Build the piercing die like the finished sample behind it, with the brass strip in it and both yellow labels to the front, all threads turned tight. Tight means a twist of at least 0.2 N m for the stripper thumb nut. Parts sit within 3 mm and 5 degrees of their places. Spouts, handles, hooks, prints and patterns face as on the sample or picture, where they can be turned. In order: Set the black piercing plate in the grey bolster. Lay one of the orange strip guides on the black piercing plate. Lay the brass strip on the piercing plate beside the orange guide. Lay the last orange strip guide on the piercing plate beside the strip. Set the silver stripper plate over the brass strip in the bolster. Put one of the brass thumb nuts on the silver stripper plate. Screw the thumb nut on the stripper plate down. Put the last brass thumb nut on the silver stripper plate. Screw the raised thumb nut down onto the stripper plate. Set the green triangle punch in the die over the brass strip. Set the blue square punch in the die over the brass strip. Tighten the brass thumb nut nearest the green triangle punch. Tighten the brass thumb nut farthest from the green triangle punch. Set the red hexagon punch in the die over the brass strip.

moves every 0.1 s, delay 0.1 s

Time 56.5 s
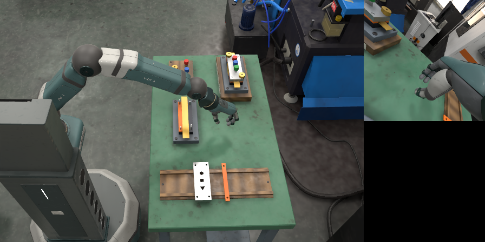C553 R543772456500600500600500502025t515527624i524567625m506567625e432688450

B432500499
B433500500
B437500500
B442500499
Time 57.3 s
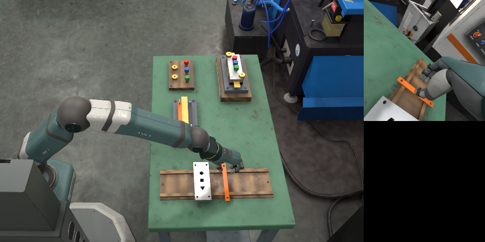C553 R543772406500600500600500502025t515527624i524567625m506567625e431688400

hold
hold
hold
hold
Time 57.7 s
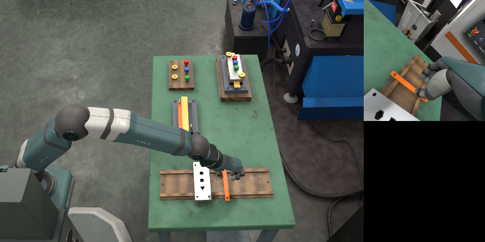C553 R542772401500600500600500502025t515527624i524567625m506567625e431688395

hold
hold
R500510502
R500520503
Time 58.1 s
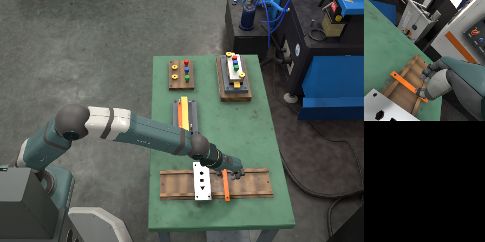C553 R542772401500600500600500502025t515527624i524567625m506567625e431688395

R500524503
R501521502
R500518501
R500517500500500500500
